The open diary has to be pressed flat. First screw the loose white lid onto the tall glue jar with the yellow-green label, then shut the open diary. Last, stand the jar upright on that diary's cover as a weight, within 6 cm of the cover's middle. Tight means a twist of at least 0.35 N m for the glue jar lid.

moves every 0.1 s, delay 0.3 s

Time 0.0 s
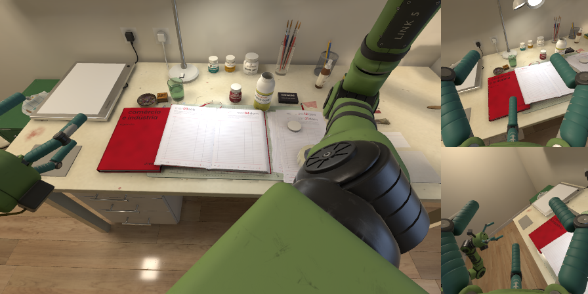C554 R509509344406507532532501595102e570574333 L434560307524507597592467479102e421615214

hold
R504507503502500497500
R511518507505499493500
R521534514509498488500
R529548520513497483500e497526490
R535559525516496478500e510529480
R539566527518495475500e525527470
R541568527518493473500e535522463
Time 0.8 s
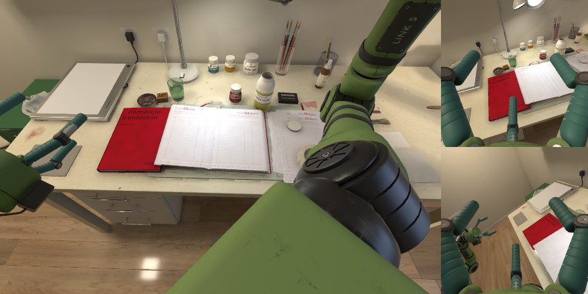C553 R514517347406514532530490595102e568579332 L434560307524507597592467479102e421615214

R541569526518492473500e540516459
R540569525518490472500e541508458
R539569525517489471500e542501457
R539570525517487471500e541492459
R539570525516486470500e537487463
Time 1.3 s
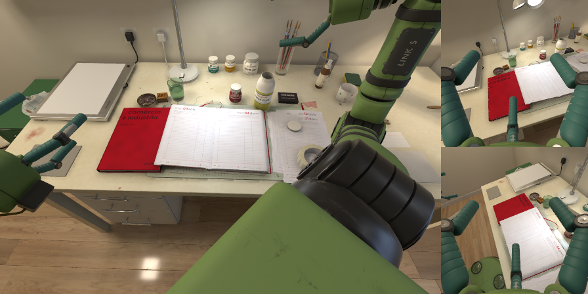C554 R528543357412537529513460591102e579588319 L434560307524507597592467479102e420615214

R540571525515484469500e532483469
R539572524514482469500e523484479
R538573524513480468500
R537573523512478468500
R537573522510476467500
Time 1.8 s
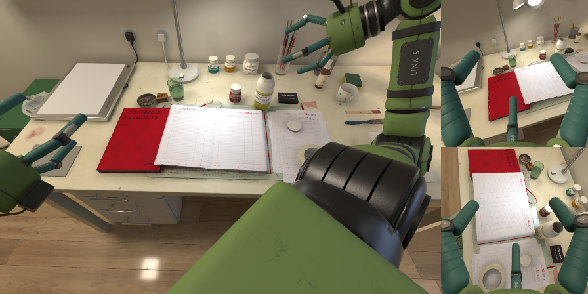C553 R544570367427564524477444579102e593584306 L434560307524507597592467479102e421615214

R537574521508474466500
R536574520506472466500
R535575520504471465500
R533574519501469465500
R531573518499468465500
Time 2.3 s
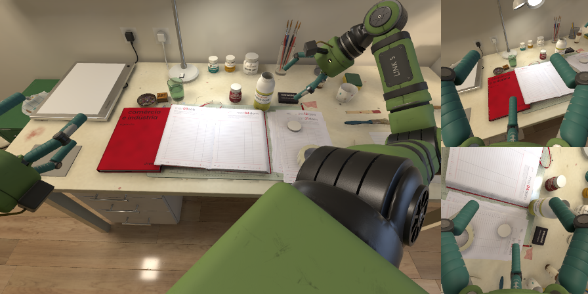C554 R558599376453587514432454557102e596579306 L434560307524507597592467479102e421615214

R527563515497471469500
R523551511496476474500
R516534507497484482500
hold
R504507502500496496500
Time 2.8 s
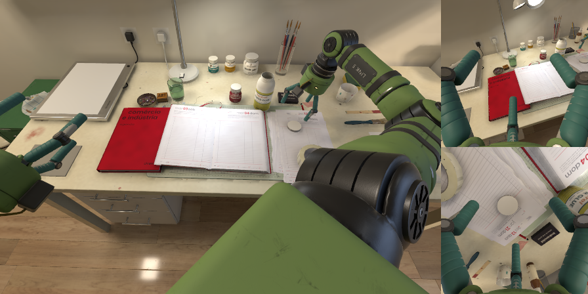C554 R569625382491600502403491524102e594569314 L434560307524507597592467479102e421615214

R501502501
hold
hold
hold
hold
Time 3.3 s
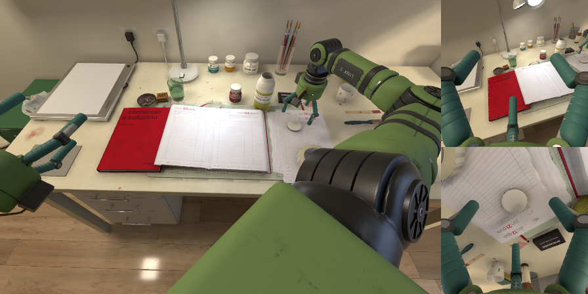C554 R571630384500600500401500516102e592567317 L434560307524507597592467479102e421615214

Re498512498
Re495522497
Re492530497
Re489533497
Re486534498
Re483534499
Re481534500
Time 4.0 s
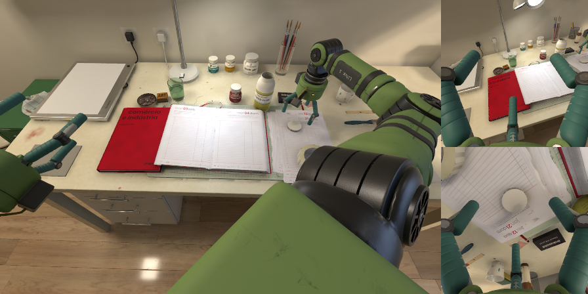C554 R572630384500600500401500516102e591574316 L434560307524507597592467479102e421615214

Re479532501
Re476531502
Re474529503
Re476524503
hold
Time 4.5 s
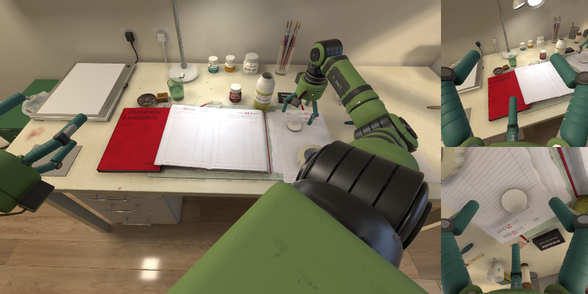C554 R571630384500600500401500516102e583587316 L434560307524507597592467479102e421615214

hold
hold
hold
hold
R501512501500500500484
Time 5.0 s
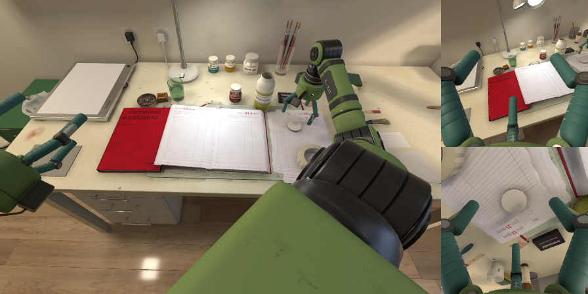C554 R571630384500600500401500516102e577593317 L434560307524507597592467479102e421615214

R501523502500500500474e505500496
R502534502e507499495
R502537502e509496495
R502534502e508495496
R501529501e507495497
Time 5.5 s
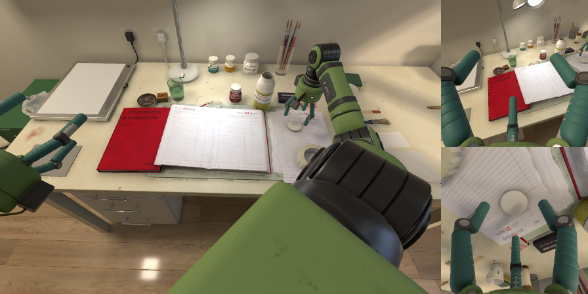C554 R572635384500600500401500516076e578593316 L434560307524507597592467479102e421615214

R501520500
hold
hold
hold
hold
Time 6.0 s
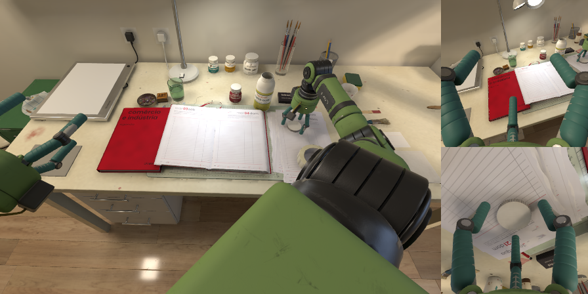C554 R572646384500600500401500516076e581592315 L434560307524507597592467479102e421615214

R500500500500500500460
R500500500500500500460
R500500500500500500460
R500500500500500500460
R500500500500500500490
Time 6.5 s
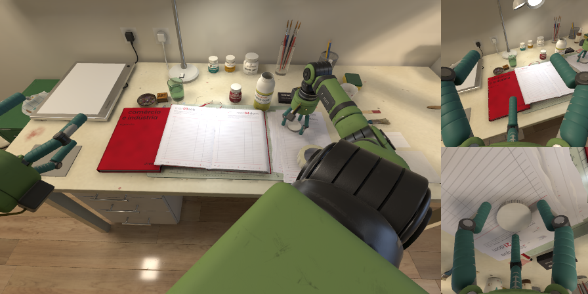C554 R572646384500600500401500516055e581592315 L434560307524507597592467479102e421615214

R500500500500500500490
R500500500500500500490
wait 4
R497486503e506488505
R494471507e511475510
R490452512e515458516
R487439514e513449520
R485431516e509442523
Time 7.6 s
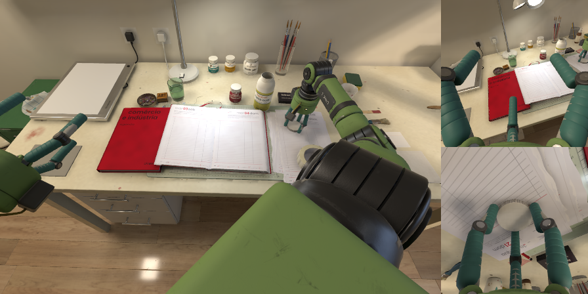C554 R572643385500600500401500516052e582589316 L434560307524507597592467479102e421615214

R484430516e502447523
R485439515e496456522
R486450514e493465518
R488459513
R489464513
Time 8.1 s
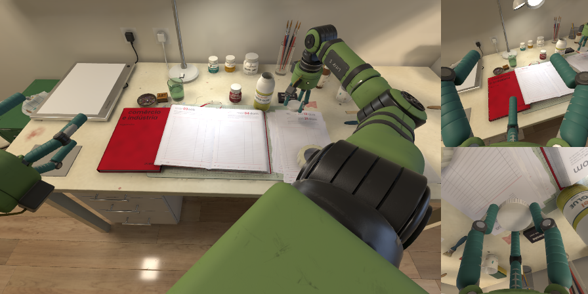C554 R566619391500600500401500516052e585570324 L434560307524507597592467479102e421615214

R490469513
R489474514
R487478515
R485479516
R484479517
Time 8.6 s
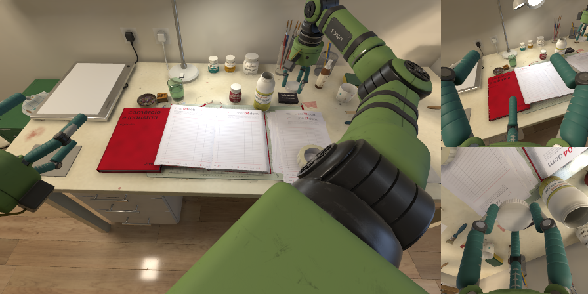C553 R562605396500600500401500516052e580561330 L434560307524507597592467479102e421615214

R479482523
R472486531
R466490537
R465495537
R470498531
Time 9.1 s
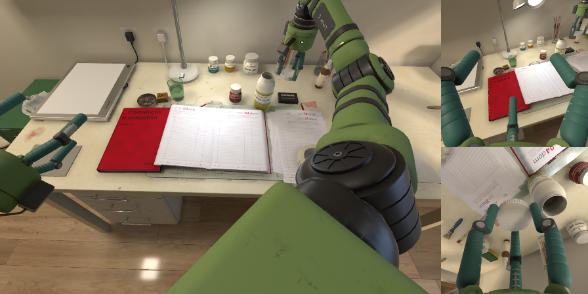C553 R555598403500600500401500516052e566562338 L434560307524507597592467479102e420615214

R480499520
hold
hold
hold
hold
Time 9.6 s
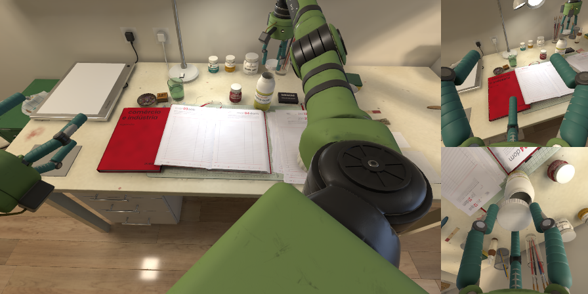C554 R545596414500600500401500516052e546552345 L434560307524507597592467479102e421615214

hold
R499505501503500497500
R497511501507500494500e526526495
R496519501510500491500e536532490
R495523500511500490500e534530489
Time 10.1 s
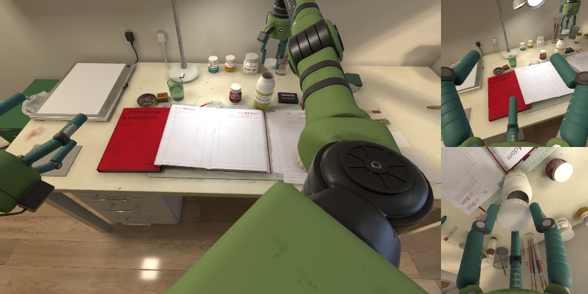C554 R545597414500600501401500516052e546552345 L434560307524507597592467479102e421615214

R494524498509500492500
R496522498
R497516499503500498500
R500511500
R501506501
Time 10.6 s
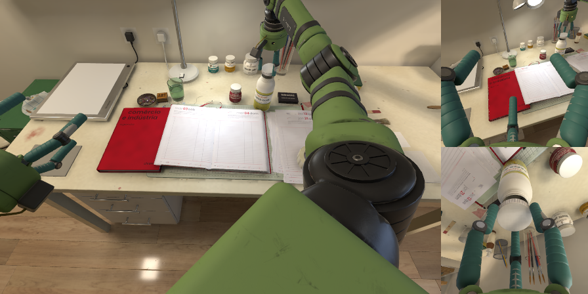C554 R543604415512598513402510517052e557563342 L434560307524507597592467479102e421615214

R503503502
R503502503
R503501504499500501500
R503502504496500504500
R503503504492500507500
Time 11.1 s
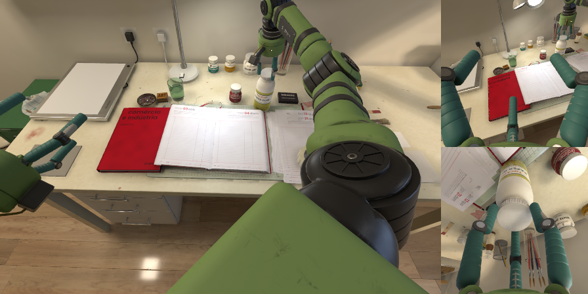C554 R543607415512598514402510517052e557564341 L434560307524507597592467479102e421615214

R502503503490500508500
R501504502491500508500
R500503500493500506500
R500503498495500504500e466471507
R500503497
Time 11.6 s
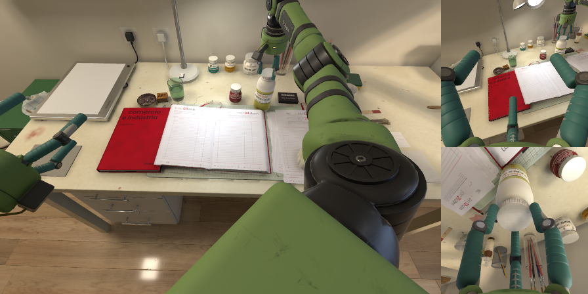C554 R544608416504600505401503516052e548559344 L434560307524507597592467479102e421615214

R499503498
R499503498
hold
hold
hold
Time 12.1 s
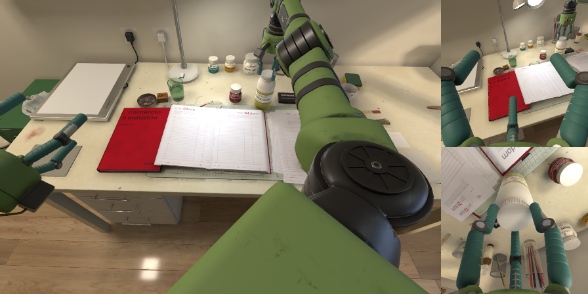C553 R544609416500600501401500516052e541553346 L434560307524507597592467479102e421615214

hold
hold
hold
hold
hold
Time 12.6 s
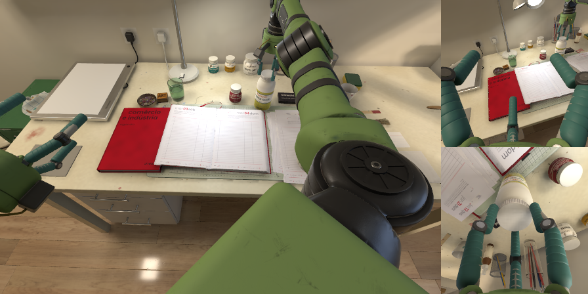C553 R544609416500600501401500516052e541553346 L434560307524507597592467479102e421615214

hold
R500504498500521500500e507509499
R500504498500543500500e513514499
R500504498500562501500e515516498
R500504499501570501500
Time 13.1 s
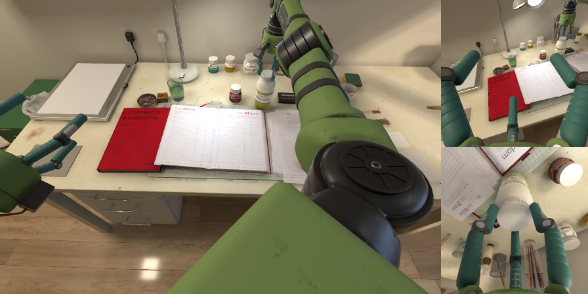C553 R544609416500600501402500519052e541553346 L434560307524507597592467479102e421615214

R500504501501573501500
R500504501500574500500
R500504501500574501500
R499504501500574501500
R499504501500574501500
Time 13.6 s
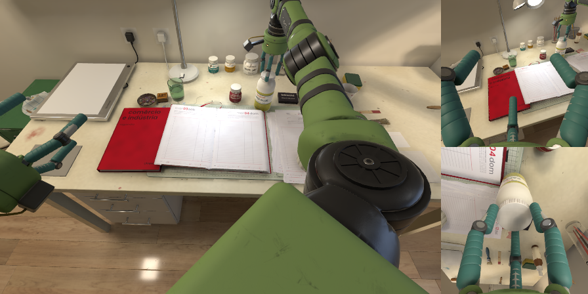C553 R544609415500600501451499587052e545557345 L434560307524507597592467479102e421615214

R499504501500574501500
R499504501500574501500
R499504501500574501500
R499504501500574501500
R499504501500574501500
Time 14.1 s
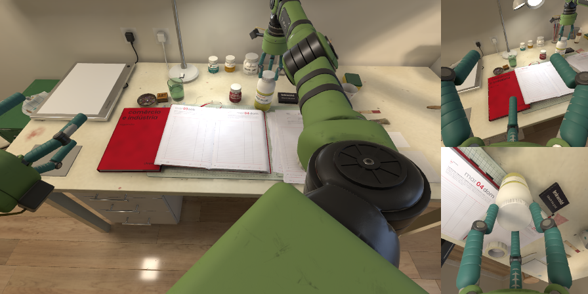C553 R544609415501600501544499590052e545557345 L434560307524507597592467479102e421615214

R499504501501574501500
R499504501501574501500
R499504501501574502500
R499504502501574502500
R499504502501574502500
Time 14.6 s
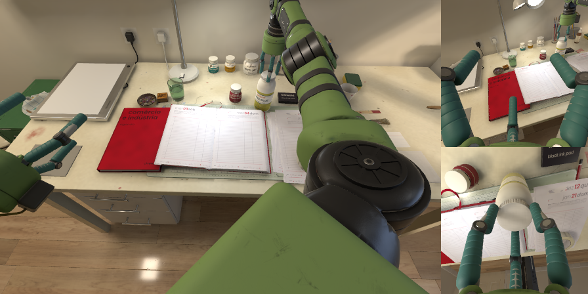C553 R544609415501600501599499514052e545558345 L434560307524507597592467479102e421615214

R499504502501574502500
R499504502501574501500
R499504502501574501500
R499504503501574501500
R499504503501574501500
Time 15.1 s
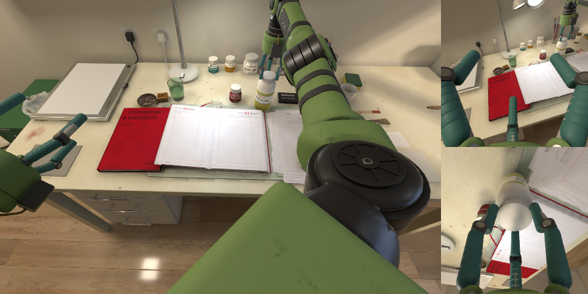C553 R544609415501600500567500426052e545558345 L434560307524507597592467479102e421615214

R500504503501574501500
R500504503501574501500
R500504502501574501500
R500504502501574501500
R500504502501575500500
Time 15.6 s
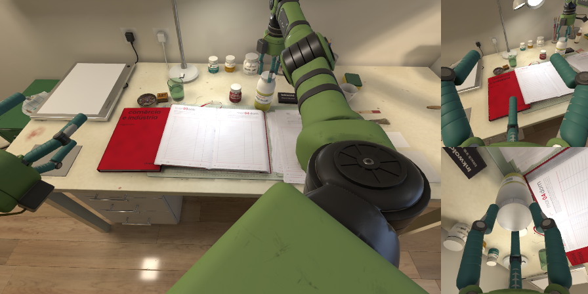C553 R544610415501600500477500403052e543557346 L434560307524507597592467479102e421615214

R500504502501571500500
R500504502501553500500
hold
R500504502501514500500
hold
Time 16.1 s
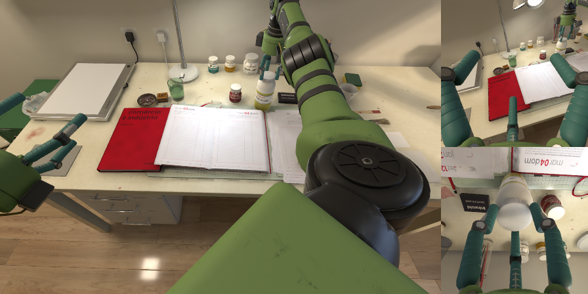C553 R544610415500600500408501460052e544558346 L434560307524507597592467479102e421615214

hold
hold
R498491499500498500500 L505513507496503503500
R495479494500493500500 L511527514492506506500
R489466486500479500500 L519545522488510509500
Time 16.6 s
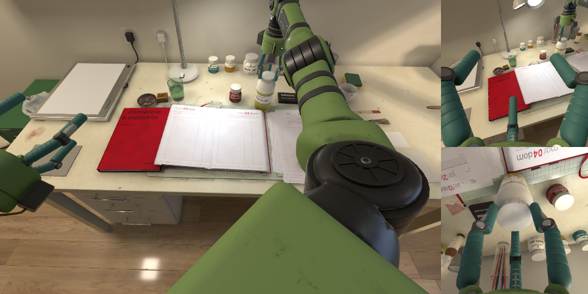C553 R544610415500600501404501471052e544559345 L434560307524507597592467479102e421615214

R483459477500464500500 L525556526487514512500
R477460471500450500500 L529562527488516513500
R475468469499441500500e522504494 L531565529490518514500
R474476470499437500500e521501494 L533565532494519513500
R475483471499436500500e521498494 L535564534498520511500
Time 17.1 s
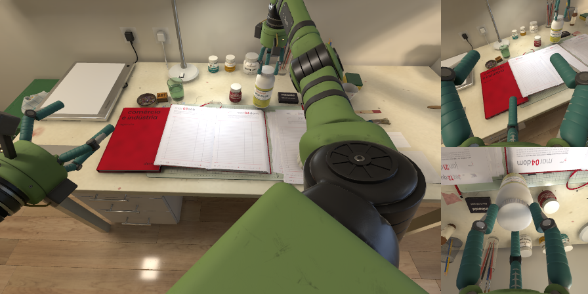C554 R539599410500600501417501444052e551563343 L440575314535523591592474471102e419614215

R475486472499435500500e519494495 L537562534503522509500
R475488472499435500500e517492495 L539559534509523506500
R475489472499435500500e518486496 L541556535515523502500e526504523
R474491472499435500500e517483496 L541552536520522498500e535504529
R475494472499436500500e514485496 L537543532521519494500
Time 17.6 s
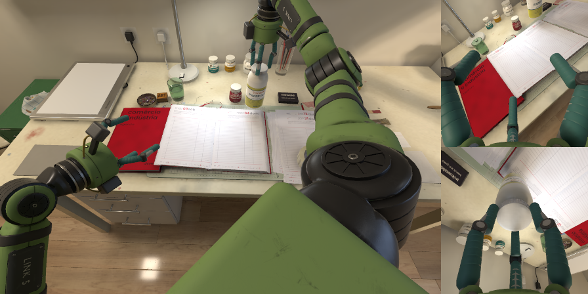C554 R530592399501600501487501401052e559562341 L454600327554532578584486447102e422613220

R475495472499436500500e509491497 L531532526520515493500
R475496472499436500500e506493498 L520519516515509494500
R474495473500436500500e503495499
R474496472500435500500e501496500
R474496472500435501500
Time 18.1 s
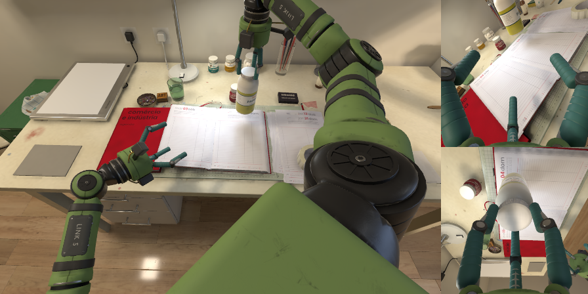C554 R520590388501600500567500426052e564557340 L467616339574510567567498426102e434614231

R474497472499436500500 L500499500500500500500
R474498472499436500500
R473499472500436500500e495499502
R473500471500435500500e496495502 L500500499
R473500471500436500500e495497502
